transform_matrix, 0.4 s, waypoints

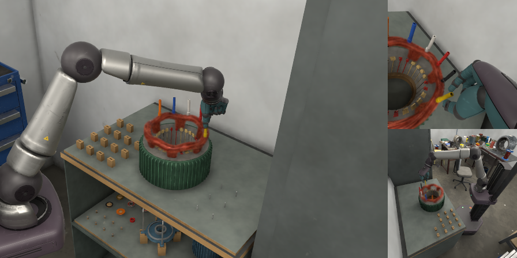R 655 66 242, -1 4 -100, 70 71 3, 9, tips 15 29 124, 15 61 125, 6 44 65, -10 42 57, -22 41 52. Base. Camera 18 -918 951, 43 72 -54, 88 -47 7
matrix: -0.715 0.700 -0.006 0.655 0.699 0.714 0.042 0.066 0.033 0.026 -0.999 0.242; gripper: 0.009; thumb: 0.015 0.029 0.124; index: 0.015 0.061 0.125; middle: 0.006 0.044 0.065; ring: -0.010 0.042 0.057; little: -0.022 0.041 0.052
base: 0.000 0.000 0.000

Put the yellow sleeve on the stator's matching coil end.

matrix: -0.687 0.727 -0.005 0.647 0.726 0.686 0.041 0.063 0.033 0.025 -0.999 0.272; gripper: 0.021; thumb: 0.015 0.017 0.124; index: 0.015 0.077 0.125; middle: 0.006 0.042 0.072; ring: -0.010 0.039 0.065; little: -0.021 0.040 0.057
